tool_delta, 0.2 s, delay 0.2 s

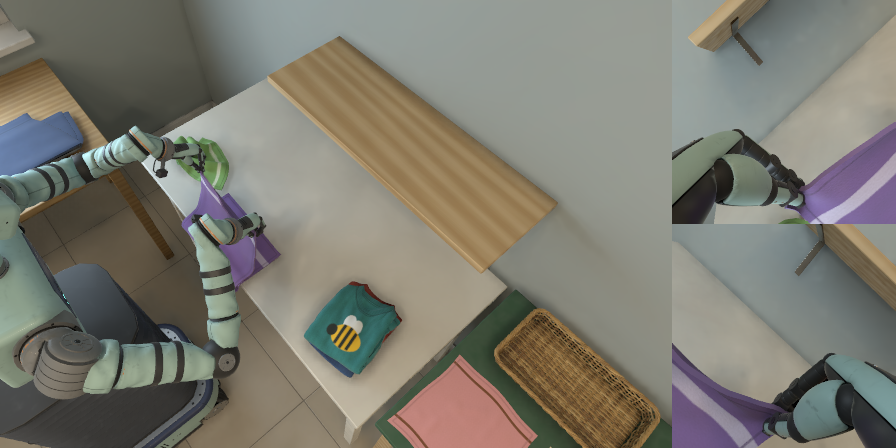R -216 1082 620, 2 99 14, 76 -11 64, 0, tips 12 32 106, 17 45 106, 3 43 106. L -388 1070 826, 14 99 -1, -76 10 -64, 0, tips 14 -35 106, 20 -43 106, 4 -42 106. Base. Camera 1276, 0 86 51, 100 0 0

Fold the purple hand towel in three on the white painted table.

R496540539502497500500t503521491i500485494m501494497 L496458541498496500500t501477491i496514494m500506497 B500500500
